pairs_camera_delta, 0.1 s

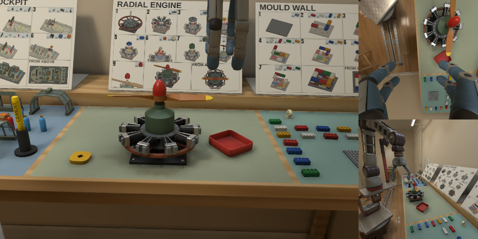R 72 -109 501, -2 91 40, 6 -40 91, 89, tips 18 -55 147, 18 50 147, -18 50 147, -18 -51 147. Base. Camera 355, 2 -92 -40

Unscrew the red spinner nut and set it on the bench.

position x=-11 y=-2 z=+13 rotation rx=-0.3 ry=+13.3 rz=+5.8 grip=-16 thumb thumb_x=+0 thumb_y=+7 thumb_z=+0 index index_x=+0 index_y=-11 index_z=+0 middle middle_x=+0 middle_y=-11 middle_z=+0 ring ring_x=+0 ring_y=+11 ring_z=+0 | base forward=+0 left=+0 turn_left=+0.0
